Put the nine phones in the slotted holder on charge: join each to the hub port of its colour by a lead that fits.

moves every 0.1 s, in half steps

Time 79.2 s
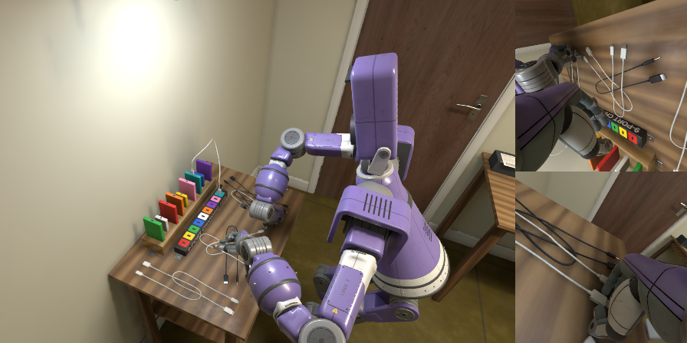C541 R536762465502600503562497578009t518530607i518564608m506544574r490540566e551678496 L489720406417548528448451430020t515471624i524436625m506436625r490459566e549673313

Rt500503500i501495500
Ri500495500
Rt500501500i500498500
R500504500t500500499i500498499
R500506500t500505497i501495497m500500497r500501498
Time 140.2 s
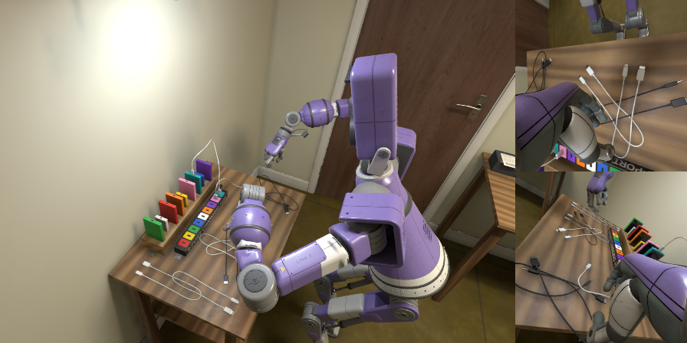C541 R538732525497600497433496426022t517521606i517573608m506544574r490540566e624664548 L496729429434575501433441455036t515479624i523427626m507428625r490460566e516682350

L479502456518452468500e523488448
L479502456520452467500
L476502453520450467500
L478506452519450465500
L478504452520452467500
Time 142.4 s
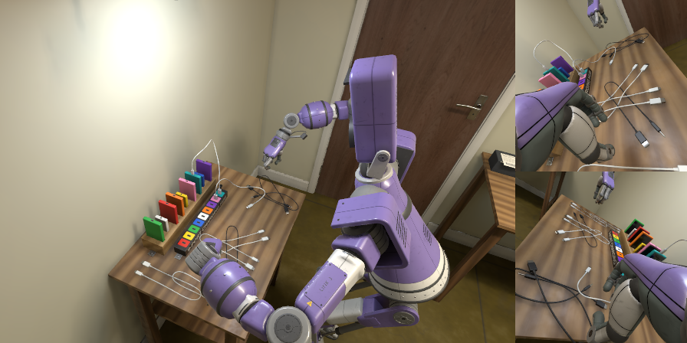C541 R536732520497600497433496426022t517521606i517573608m506544574r490540566e621664543 L484732396500600503495503400036t515479624i523427626m507428625r490460566e531676319

B501529501
L500500500 B501525500
B501518500
B501509500
hold
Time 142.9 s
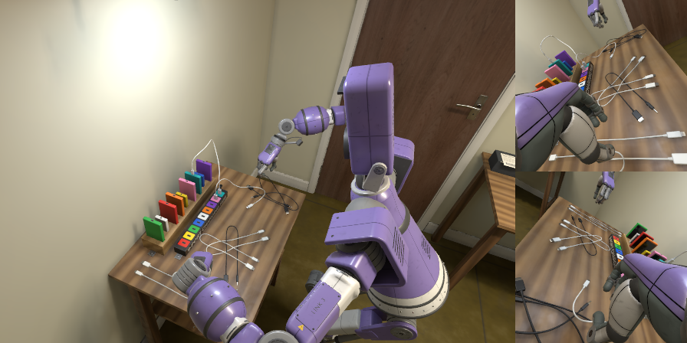C541 R530732509498600498433497426022t517521606i517573608m506544574r490540566e616664533 L478732384500600504496504400036t515479624i523427626m507428625r490460566e526676308

hold
hold
hold
hold
hold
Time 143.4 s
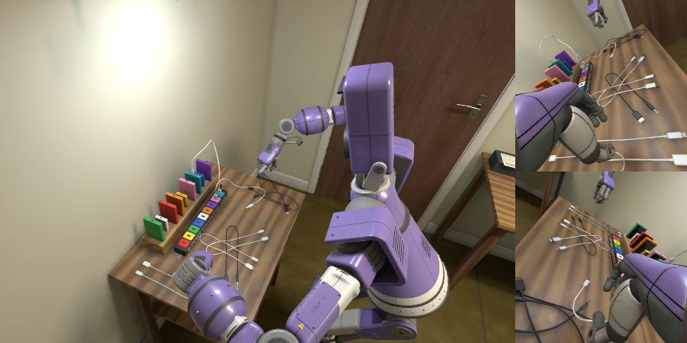C541 R531732510498600497433496426022t517521606i517573608m506544574r490540566e616664533 L479732385500600503496503400036t515479624i523427626m507428625r490460566e526676309

hold
R494502493500488500500t501504500i501495500 L508500512499508513500t500496500i500505500m500504500
R489504484500476500500t501505500 L515500525496516524500
R481508476500462500500i501495500 L520502534495522533500t500496500i500505500m500504500
R478510473500452500500i500496500 L521500538494526537500t500496500i500505500m500504500
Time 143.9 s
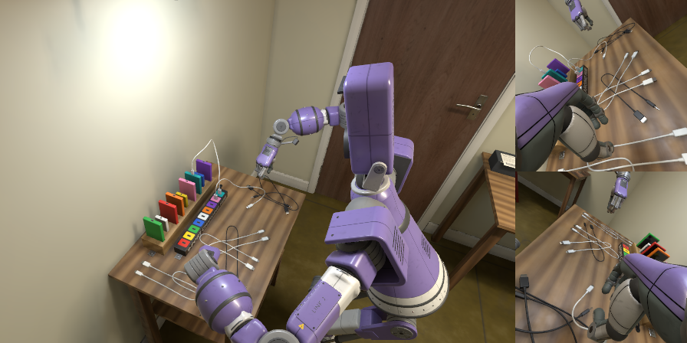C541 R528733507498600497449496414015t518526607i518567608m506543574r490540566e610665533 L481732390483599502484499401027t515475624i523433626m507432625r490460566e527676308

R472512468500442500500t500502500 L526502542494530545500m500504500
R471512464500438500500t500502500e415510485 L530502548495534549500t500496500
R471514463500438500500t499499500i500499500e407508478 L531504550494536552500i500502500
R471512463500438500500t500503498i501495498m500500499r500500499 L531504550494536552500t501490497i500506498m499504498r500500498
R471514464500438500500t500500499i500499499m500500501r500499500 L529504550494534552500t500499500i500501500m500501500r500499500
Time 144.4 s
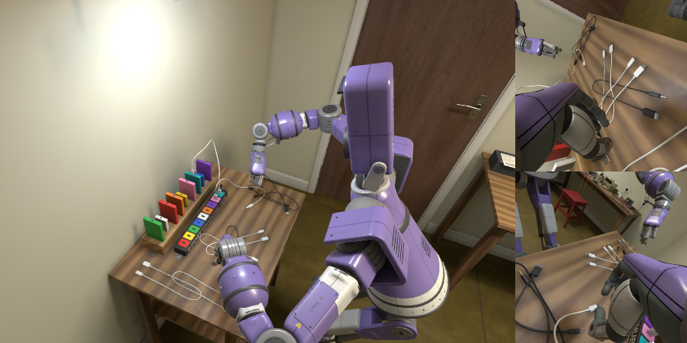C541 R521736497500600496501496400010t517528606i518563607m506543573r490540565e589668528 L487732403444582507460480411013t516467623i523439625m506437624r490460565e526679309

R471514463500436500500t501505498i501496498m500500499r500500499 L529504550494536552500i500498500m500500501r500500501
R471514463502436501500t500500501i499503501m500500501r500500501 L528506548492536552500
R471518463502438501500e413510448 L528506546492536552500
R470534461502440499500e414516437 L528506548494536554500
R471552463500444500500e418528430 L526506547494536554500
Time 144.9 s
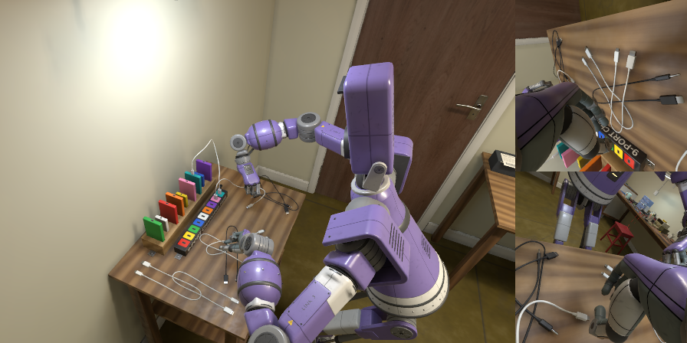C541 R514742488502600497553496415011t517529606i517565608m506543574r490540566e567672516 L493732416417550525449453428018t515470624i523436625m506436625r490460566e524687315

R477560469500458500500 L523506545494534554500
R483552478500474500500 L523506545492534552500
R493532490502488501500 L524506547492536552500
R497512497 L524506547492536552500
L521508546494536552500
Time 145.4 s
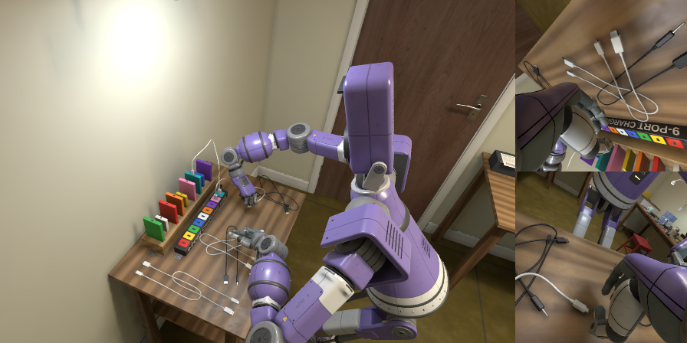C541 R511751484502600497566497425011t517529606i517565608m506543574r490540566e557678505 L499732429414513550458426447019t515470624i523436625m506436625r490460566e525697321

R500500500500500500500 L519508547494536552500
L519506547494536554500
R500500500 L519506547492536554500
L519506547492536552500e492516525
L517504545493534550500e490510524
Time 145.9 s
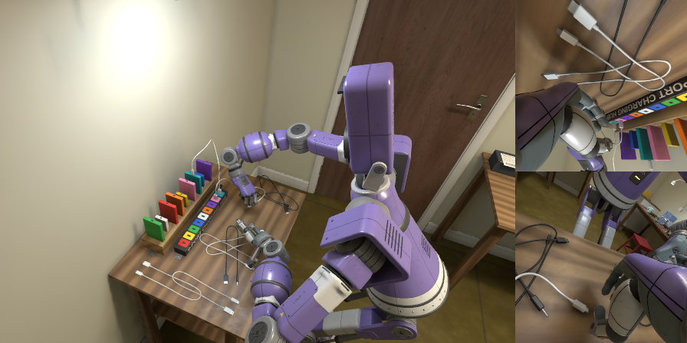C541 R511751484502600497567497425011t517529606i517565608m506543574r490540566e557678505 L504733442436482575482409462019t515470624i523436625m506436625r490460566e525703326

L514504544495532547500e490508524
L513502538495528541500
L511502532496524537500
L510502528496520530500
L505502517497512518500
